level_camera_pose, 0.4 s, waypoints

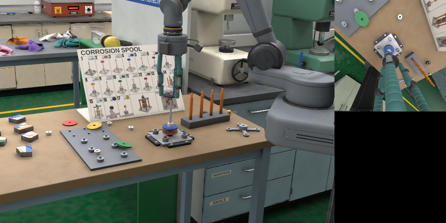R 27 425 1459, 1 100 -1, -57 1 82, 52. Camera 1401, 1 32 95, 100 -3 0
R507606615501600499443501582052

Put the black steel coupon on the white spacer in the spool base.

R507626615501600499443501582047
